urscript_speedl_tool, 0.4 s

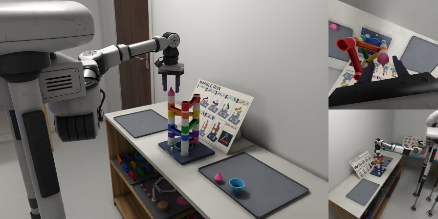R 27 353 1202, 1 100 0, -89 1 46, 52. Base. Camera 662, -1 35 94, 100 2 0

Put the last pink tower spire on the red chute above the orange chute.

speedl(in_tool([0.052, -0.089, -0.092, 0.00, 0.00, 0.00]), a=5)
rq_move(135)
set_base([0.000, 0.000, 0.000])
